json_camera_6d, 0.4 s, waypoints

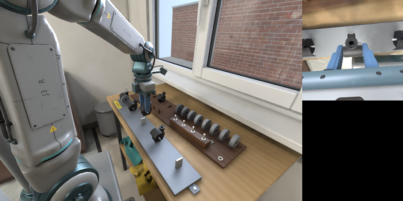R -27 26 592, 2 88 47, 49 40 -78, 37. Camera 407, -3 -88 -47
{"arm": {"position": [-0.027, 0.026, 0.592], "rotation": [0.874, -0.245, 0.420, 0.485, 0.396, -0.780], "gripper": 0.037}}

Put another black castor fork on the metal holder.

{"arm": {"position": [-0.040, 0.038, 0.590], "rotation": [0.874, -0.246, 0.420, 0.486, 0.396, -0.779], "gripper": 0.024}}
